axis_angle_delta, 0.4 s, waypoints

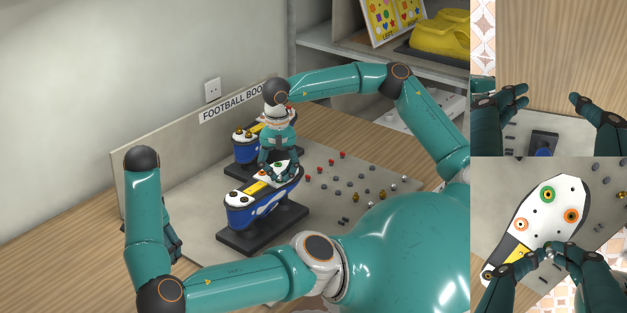R 471 54 174, 0 -1 -100, -50 -86 1, 8, tips 0 -12 145, 12 12 146, -12 14 146. L 349 458 177, 0 -1 -100, 91 41 0, 62, tips 0 40 145, 12 -39 146, -12 -39 147. Base. Camera -741 850 1076, 76 -42 -50, -51 -86 -5

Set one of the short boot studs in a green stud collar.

right position: 0.2 -0.2 -0.1; rotation: 0.01 -0.01 -1.00 50.2; gripper: 0.0; thumb: 0.0 0.7 -0.3; index: 0.0 -0.4 -0.1; middle: 0.0 -0.8 -0.3
left position: 0.0 0.0 0.0; gripper: 6.3; thumb: 0.0 0.0 0.0; index: 0.0 0.0 0.0; middle: 0.0 0.0 0.0
base: 0.0 0.0 0.0
